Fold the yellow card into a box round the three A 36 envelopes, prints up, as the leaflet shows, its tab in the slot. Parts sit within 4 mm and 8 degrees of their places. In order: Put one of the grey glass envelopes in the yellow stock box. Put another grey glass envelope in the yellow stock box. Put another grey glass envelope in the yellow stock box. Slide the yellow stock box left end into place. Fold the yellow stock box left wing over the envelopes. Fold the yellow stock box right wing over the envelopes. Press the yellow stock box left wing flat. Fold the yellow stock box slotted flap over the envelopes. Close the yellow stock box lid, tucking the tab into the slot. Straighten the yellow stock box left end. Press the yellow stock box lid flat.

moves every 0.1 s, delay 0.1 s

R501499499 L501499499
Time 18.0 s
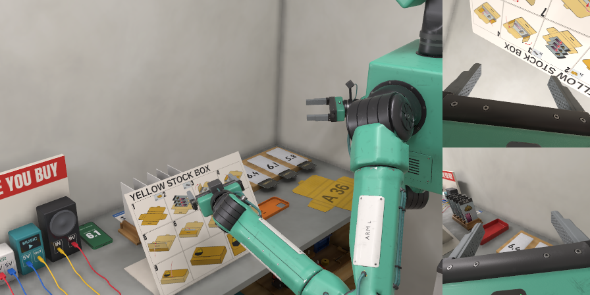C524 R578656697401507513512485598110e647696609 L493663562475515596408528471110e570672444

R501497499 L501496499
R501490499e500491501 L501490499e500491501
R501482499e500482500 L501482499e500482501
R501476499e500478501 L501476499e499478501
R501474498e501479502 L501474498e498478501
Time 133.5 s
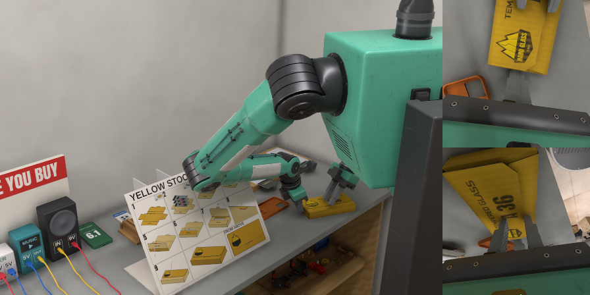C524 R591722644453587484533500406027e643676563 L569728639531592523531514406000e489652563

hold
hold
R500502498 L502498500
R500500499 L500498500
R504498500e497499502 L499498500
R510496502 L499499499
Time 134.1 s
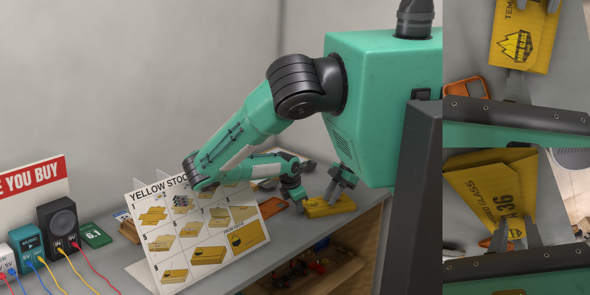C524 R592722645453587483533500406027e642676563 L569728639531592523531514406000e489652562

R520496505 L499499498
R528497507
R527499507
R521501506
R513503503
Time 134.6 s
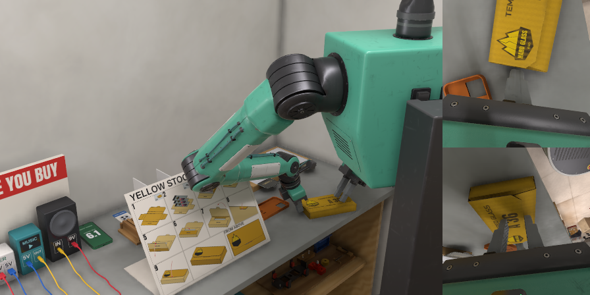C524 R604722649453587484533500406027e649677566 L569728639531592524531514406000e488652562

R506504500
R501503499 L501499499
R501503499 L502499500
L503500501
L504500501
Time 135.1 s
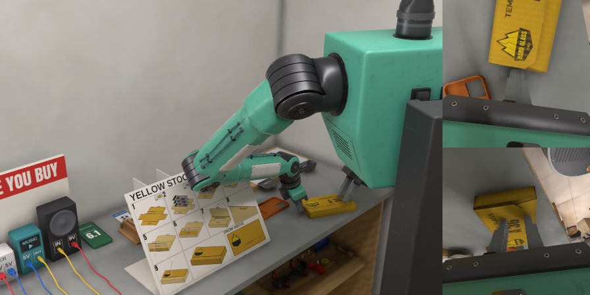C524 R605722649452586483533500406027e650676567 L569728639531592524531514406000e489652562

L504500500
L504499500
hold
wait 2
R500503498
hold
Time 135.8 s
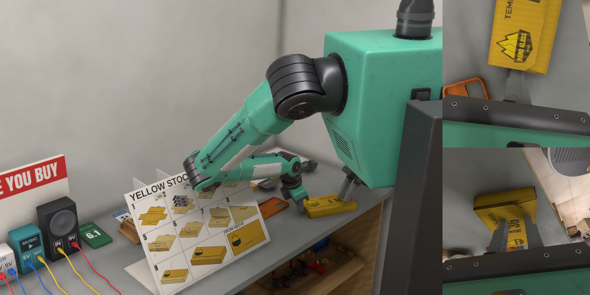C524 R605722649453586484533500406027e650676567 L570728639531592523531514406000e489652563

hold
R501504497
hold
hold
R501504496
L503499500
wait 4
L502499499
hold
L501499499
hold
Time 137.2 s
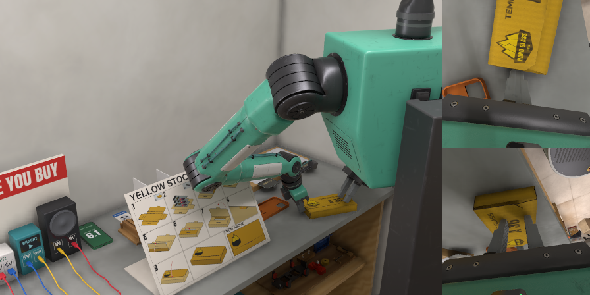C524 R606722649452587484533500405027e650677566 L570728639531592523531514406000e489652563

hold
hold
L502499500
hold
L503499500
hold
L504499500
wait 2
R499503498 L502498500
R499502498 L500498499
R499501499 L498498499
R500499499 L495498498
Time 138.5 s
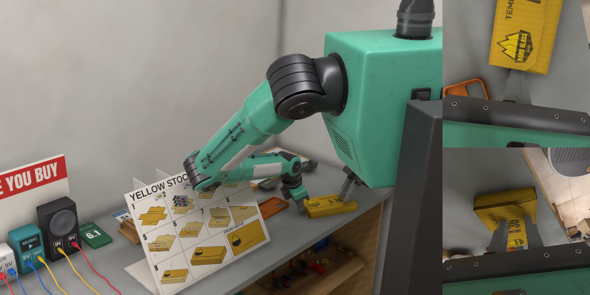C524 R606722649453587484533500405027e650677566 L570728639531592524531514406000e489652563

R501496499 L494494498
R502492500 L496490498e493493503
R504489500 L500487498e495493505
R505489500 L502486499e497495504
R503493499 L501490500e499497503
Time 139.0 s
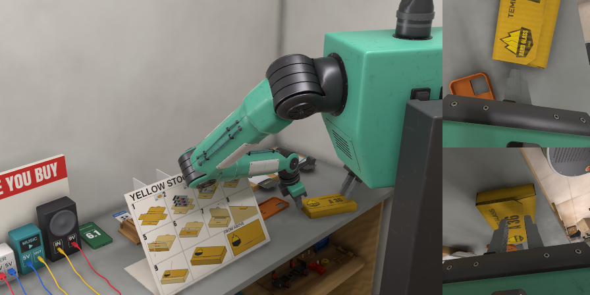C524 R607718650453587484533500406027e651677567 L568722639531592524531514406000e486649563

R501497499 L500496500e501499501
hold
hold
R503490497501500500516 L502489498502500500523
R507479494503501501540e499502493 L505477497504500500540
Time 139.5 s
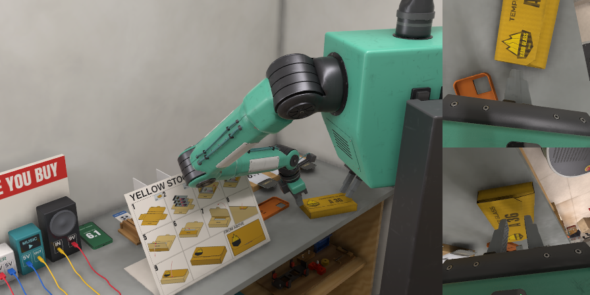C524 R608716649453587484533500406039e651677566 L568720639531592524531515406006e485649563

R512471489503501501540e500503488 L508467496505500500540
R514468485503501501519 L510463495505501500540
R512472487503501501500 L508468496505501500534
R508479492503501501500 L506477498504500500500
R504489497 L503488499
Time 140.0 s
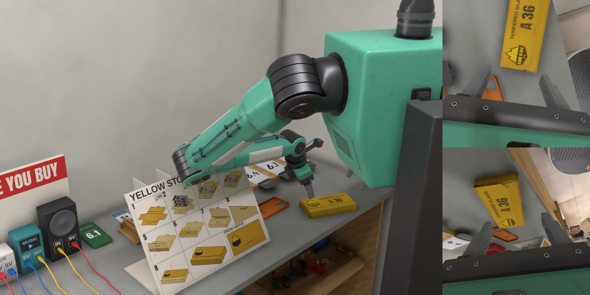C524 R614702644451587491530507405080e652678559 L572704637531589532530523407080e482646563

L501496500501500500500
hold
hold
L501499498
hold
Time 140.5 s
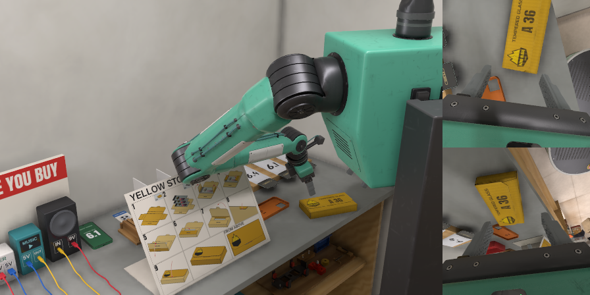C524 R614701644451586491530507405080e653678560 L572703637531589533530524408080e482646562

L500499498
L500499498
hold
hold
hold
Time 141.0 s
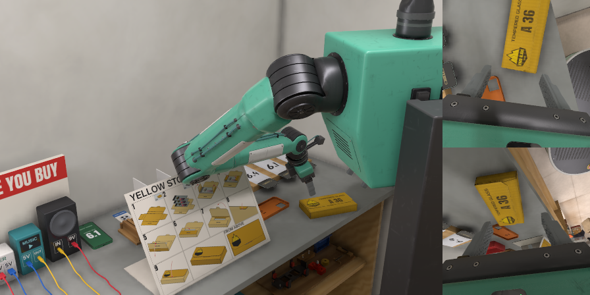C524 R614701644451586491530507405080e653678560 L572703637531589533530524408080e482646562

hold
hold
hold
hold
hold
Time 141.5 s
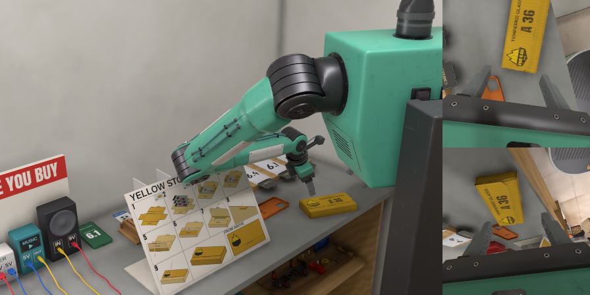C524 R614701644451586491530507405080e653678560 L572703637531589533530524408080e482646562

done
